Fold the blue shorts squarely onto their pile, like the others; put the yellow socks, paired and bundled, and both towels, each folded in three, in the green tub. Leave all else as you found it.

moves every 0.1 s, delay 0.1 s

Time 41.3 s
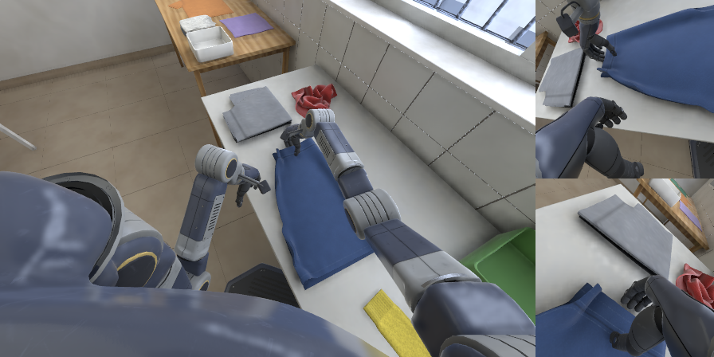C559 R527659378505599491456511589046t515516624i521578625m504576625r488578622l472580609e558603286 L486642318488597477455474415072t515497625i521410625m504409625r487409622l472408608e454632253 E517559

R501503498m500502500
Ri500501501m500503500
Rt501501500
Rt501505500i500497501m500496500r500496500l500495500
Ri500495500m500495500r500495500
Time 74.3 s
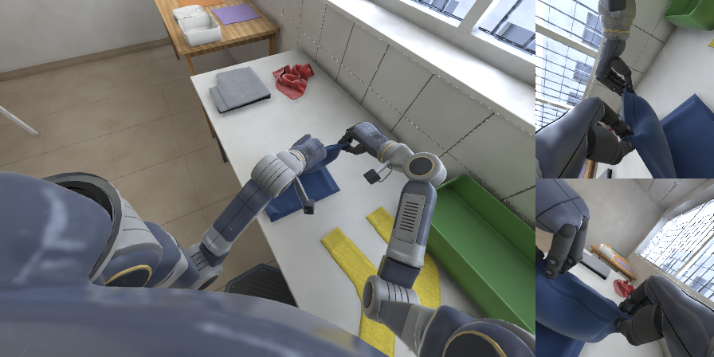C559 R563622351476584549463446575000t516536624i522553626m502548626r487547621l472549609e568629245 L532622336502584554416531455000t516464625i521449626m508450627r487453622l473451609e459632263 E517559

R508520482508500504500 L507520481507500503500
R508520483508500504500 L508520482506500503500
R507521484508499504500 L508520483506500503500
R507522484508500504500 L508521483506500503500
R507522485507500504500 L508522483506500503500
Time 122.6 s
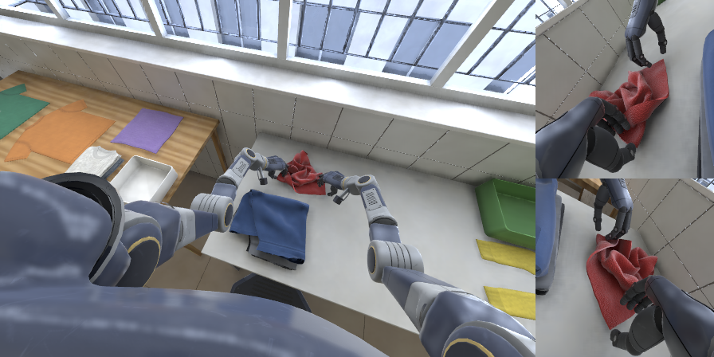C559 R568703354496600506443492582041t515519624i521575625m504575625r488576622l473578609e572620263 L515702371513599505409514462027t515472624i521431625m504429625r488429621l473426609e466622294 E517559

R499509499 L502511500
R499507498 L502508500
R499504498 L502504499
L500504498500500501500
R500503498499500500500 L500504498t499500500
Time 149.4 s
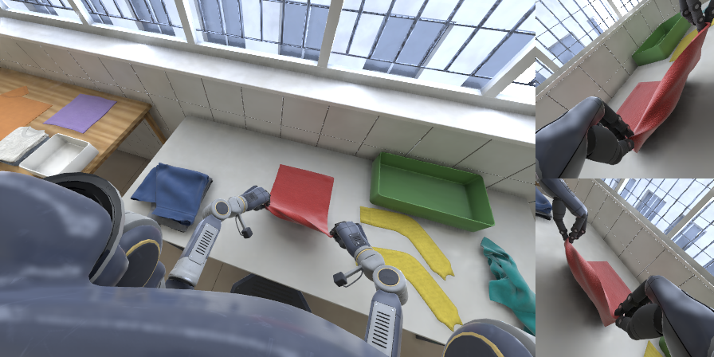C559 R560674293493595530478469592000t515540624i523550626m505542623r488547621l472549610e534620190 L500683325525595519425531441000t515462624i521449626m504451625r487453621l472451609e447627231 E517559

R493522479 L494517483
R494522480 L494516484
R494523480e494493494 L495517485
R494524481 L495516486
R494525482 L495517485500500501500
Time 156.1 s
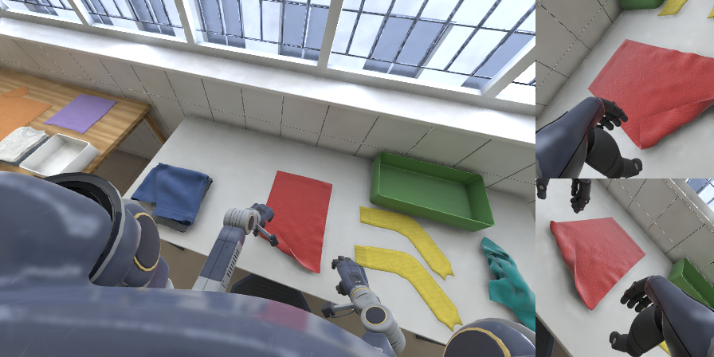C559 R559683262500600500503500600048t515516624i521577625m504578626r487578622l472580609e519602179 L498687307489598486442482421062t515492625i521414625m504414625r487414622l472412609e463622220 E517559

L519516509495503503500
L517521506497502502500
L513525504
L508526501
L503521497
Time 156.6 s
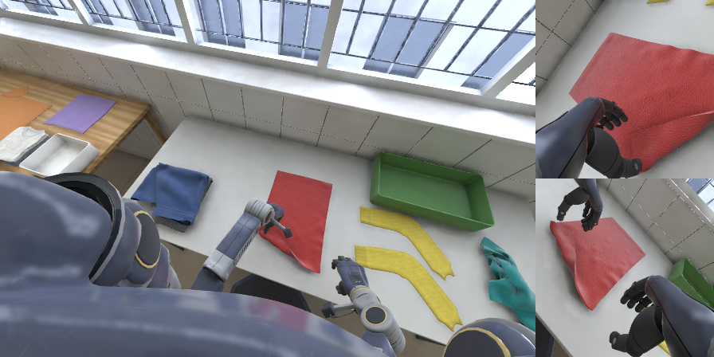C559 R559683262500600500503500600048t515516624i521577625m504578626r487578622l472580609e519602179 L507698310483596479439473425062t515492625i521414625m504414625r487414622l472412609e458630237 E517559

L498514494
L497507495
hold
hold
hold
L497500496
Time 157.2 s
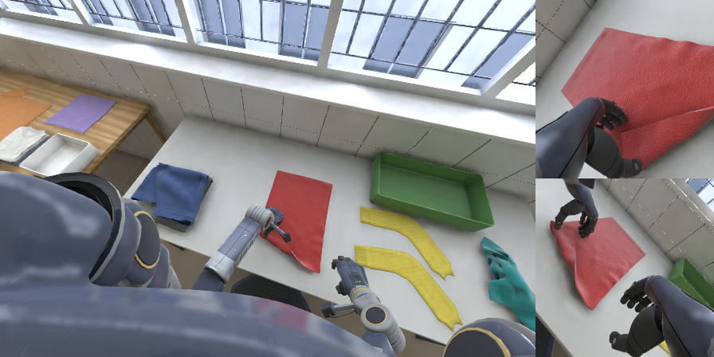C559 R559683262500600500503500600048t515516624i521577625m504578626r487578622l472580609e519602179 L507704309484597480439474425062t515492625i521414625m504414625r487414622l472412609e458630237 E517559

L494500492
L490499487
L487499483
L486500481
L485500482
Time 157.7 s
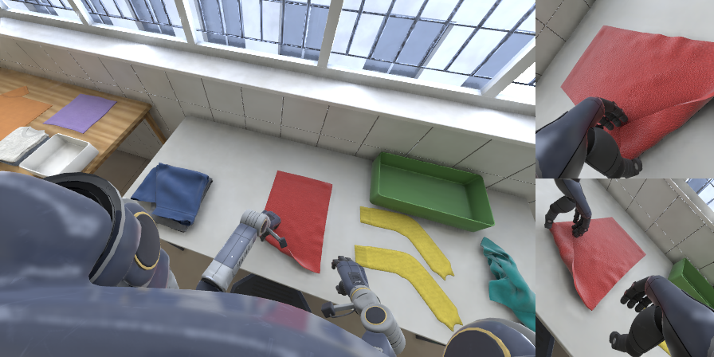C559 R559683262500600500503500600048t515516624i521577625m504578626r487578622l472580609e519602179 L503703304484597480439474425062t515492625i521414625m504414625r487414622l472412609e460627229 E517559

L485500482
L486500482e505489480
L486500482
L486500482
L486500481
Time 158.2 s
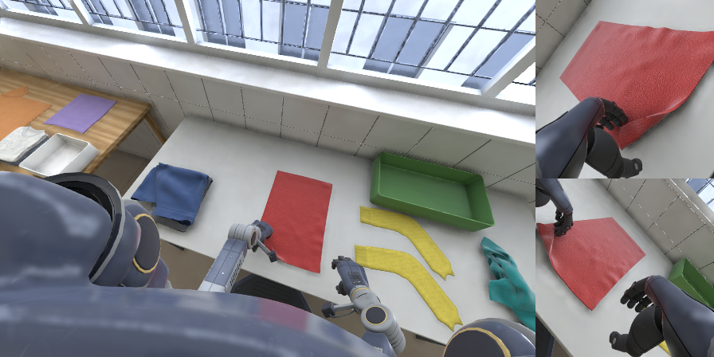C559 R560683262500600500503500600048t515516624i521577625m504578626r487578622l472580609e519602179 L495703294484597480439474425062t515492625i521414625m504414625r487414622l472412609e462621218 E517559

L485500480
L485500481
L486501481
L487500482
L487499483
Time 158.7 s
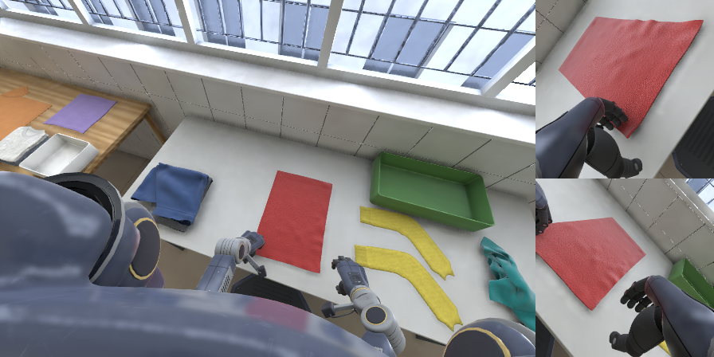C559 R560683262500600500503500600048t515516624i521577625m504578626r487578622l472580609e519602179 L487703284484597480439474425062t515492625i521414625m504414625r487414622l472412609e459614209 E517559

L488497485
L489493487
L490487489
L493481493
L495479497
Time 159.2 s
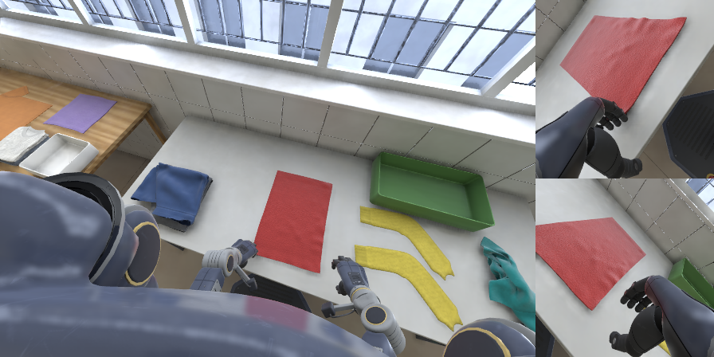C559 R560683262500600500503500600048t515516624i521577625m504578626r487578622l472580609e519602179 L480700276484597480439474425062t515492625i521414625m504414625r487414622l472412609e456608202 E517559

L497480500e503491493
L498480502
L500479504
L501478505
L501478506
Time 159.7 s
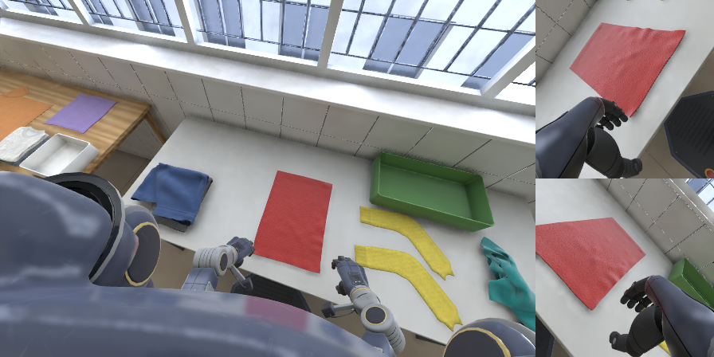C559 R560683262500600500503500600048t515516624i521577625m504578626r487578622l472580609e519603179 L479689276484597480439474425062t515492625i521414625m504414625r487414622l472412609e456603198 E517559

L501482507
L501487506
L501493504
hold
hold
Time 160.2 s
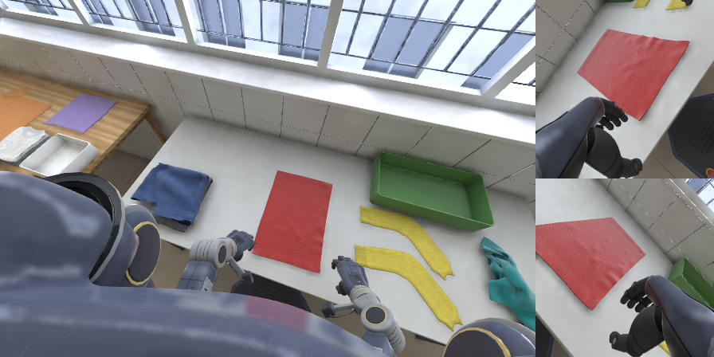C559 R560683262500600500503500600048t515516624i521577625m504578626r487578622l472580609e519603179 L479680279484597480439474425062t515492625i521414625m504414625r487414622l472412609e456603198 E517559

hold
hold
Re508500493
hold
hold
hold
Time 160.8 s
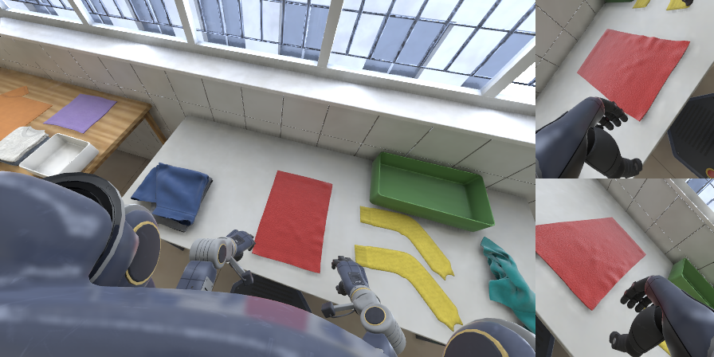C559 R560683262500600500503500600048t515516624i521577625m504578626r487578622l472580609e521602178 L479680279484597480439474425062t515492625i521414625m504414625r487414622l472412609e456603198 E517559

hold
B500499500
B500494500
L500500500 B500486499
B500478499
B499470499
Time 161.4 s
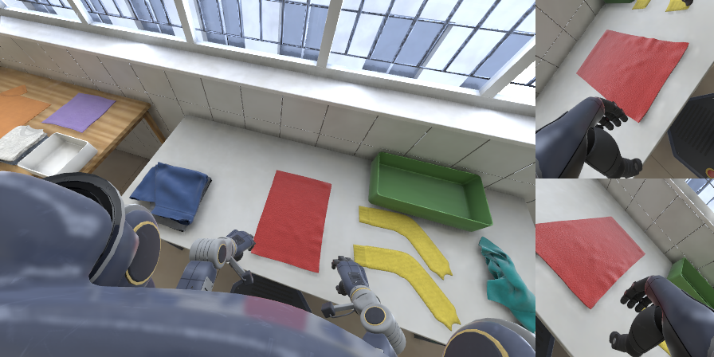C559 R560683262500600500503500600048t515516624i521577625m504578626r487578622l472580609e523602177 L480680278484597480439474425062t515492625i521414625m504414625r487414622l472412609e458603198 E517559

B499462498
B499455497
B499450497
B499445498
B499441497
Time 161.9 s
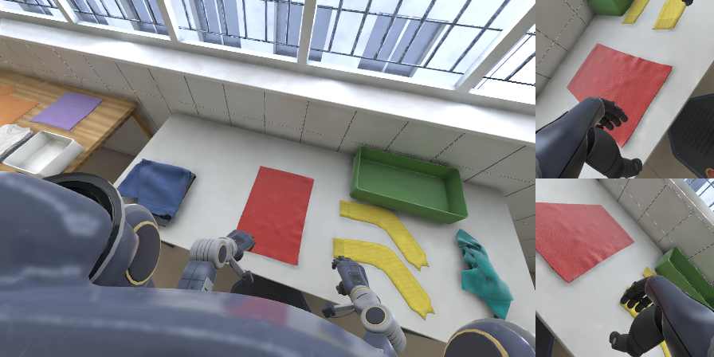C559 R560683262500600500503500600048t515516624i521577625m504578626r487578622l472580609e522602178 L480680279484597480439474425062t515492625i521414625m504414625r487414622l472412609e457603198 E517559

B498438497
B498436497
B499435497
B499435496
B498436497
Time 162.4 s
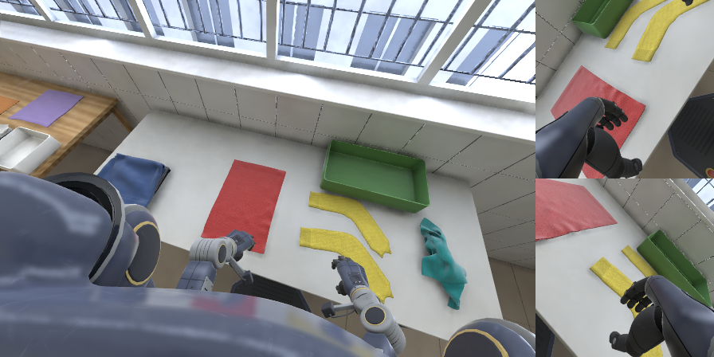C559 R560683262500600500503500600048t515516624i521577625m504578626r487578622l472580609e521602178 L479680279484597480439474425062t515492625i521414625m504414625r487414622l472412609e456603199 E517559

B498438497
B499441497
B499445497
B499451498
B499457498
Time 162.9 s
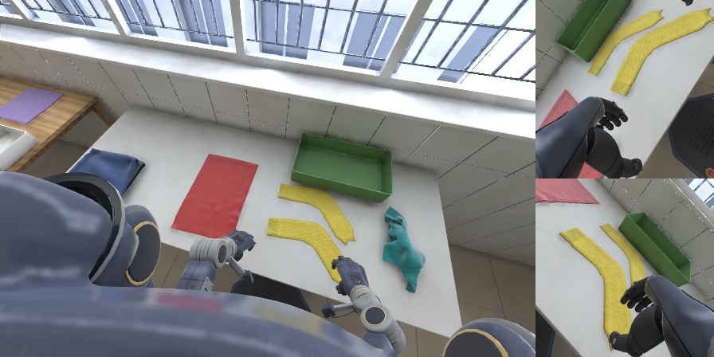C559 R559683262500600500503500600048t515516624i521577625m504578626r487578622l472580609e521602178 L479680279483597480439474425062t515492625i521414625m504414625r487414622l472412609e456603199 E517559

B499463498
B500470498
B500478499
B500486499
B500494500
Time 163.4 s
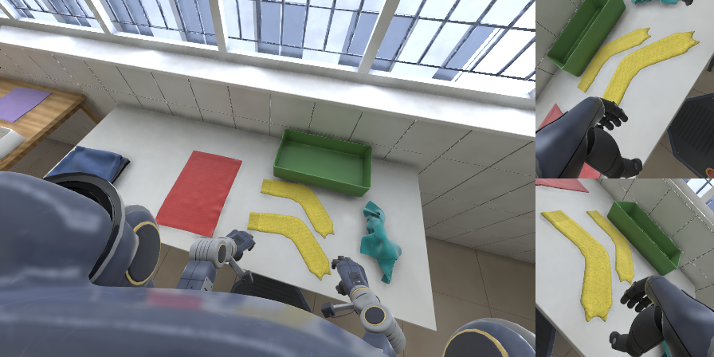C559 R559683262499600500503500600048t515516624i521577625m504578626r487578622l472580609e520602178 L479680279483597480439474425062t515492625i521414625m504414625r487414622l472412609e455603199 E517559

hold
hold
hold
hold
hold
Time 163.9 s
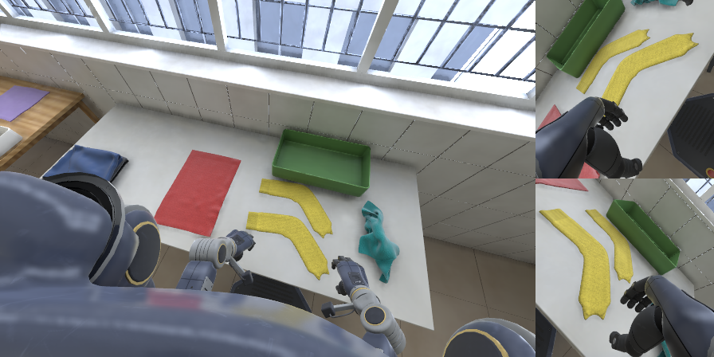C559 R560683262500600500503500600048t515516624i521577625m504578626r487578622l472580609e522602178 L480680279484597480439474425062t515492625i521414625m504414625r487414622l472412609e457603198 E517559

hold
hold
hold
E499500
E485499
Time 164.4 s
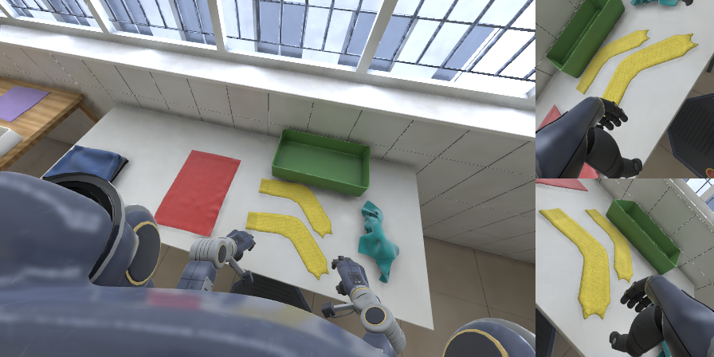C559 R560683262500600500503500600048t515516624i521577625m504578626r487578622l472580609e521602178 L479680279484597480439474425062t515492625i521414625m504414625r487414622l472412609e456603198 E517559

E461498
E439497
E435497
E453497
hold
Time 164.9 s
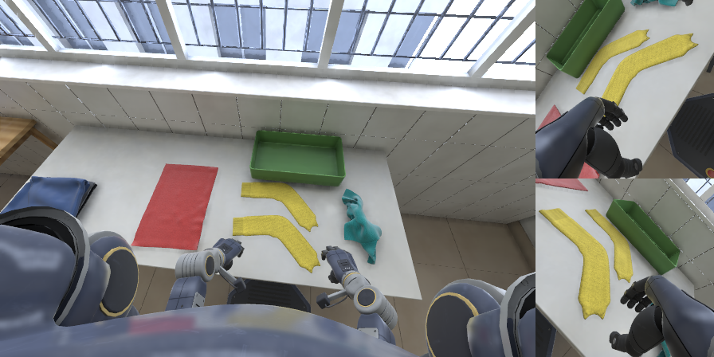C559 R552683273500600500483500598048t515516624i521577625m504578626r487578622l472580609e532603183 L470680273488597477456474414062t515492625i521414625m504414625r487414622l472412609e464603190 E505558

hold
hold
hold
hold
hold
R499496505500498500500 L498496507501503499500t500496500i500503500m500503500r500503500l500504500
